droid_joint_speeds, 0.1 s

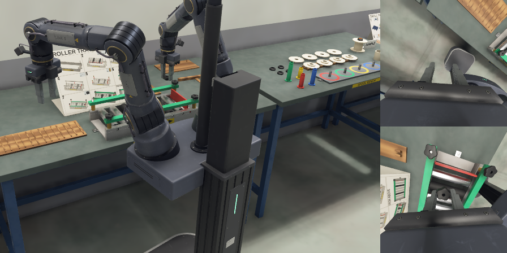R joints -47 37 -60 104 14 54 63, 444 -218 180, -1 0 -100, -98 -21 1, 32. L joints -16 -15 -38 99 -28 85 -1, 268 448 332, 0 0 -100, 34 -94 0, 43. Torso joints 581. Base. Camera -981 1002 981, 62 -61 -49, -67 -74 6

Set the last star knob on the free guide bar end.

[-0.22, 0.33, 0.19, -0.42, 0.15, 0.27, 0.47, 0.78, 0.00, 0.00, 0.00, 0.00, 0.00, 0.00, 0.00, 0.61, 0.000, 0.000, 0.000, 0.00]
